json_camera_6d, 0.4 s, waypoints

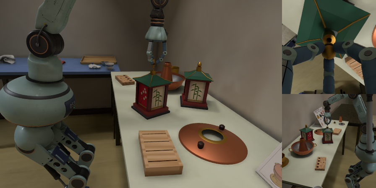R 60 -154 802, -6 93 37, 44 35 -82, 16, tips 0 -16 146, 13 8 146, -15 8 146. Base. Camera 411, 5 -93 -37
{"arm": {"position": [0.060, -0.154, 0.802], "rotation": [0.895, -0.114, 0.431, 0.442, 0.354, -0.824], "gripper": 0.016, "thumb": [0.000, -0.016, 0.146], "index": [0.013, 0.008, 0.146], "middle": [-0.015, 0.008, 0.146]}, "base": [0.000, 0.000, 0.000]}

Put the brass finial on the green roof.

{"arm": {"position": [0.060, -0.148, 0.806], "rotation": [0.895, -0.115, 0.430, 0.442, 0.350, -0.826], "gripper": 0.002, "thumb": [0.000, 0.000, 0.138], "index": [-0.006, -0.004, 0.133], "middle": [0.006, -0.003, 0.132]}, "base": [0.000, 0.000, 0.000]}
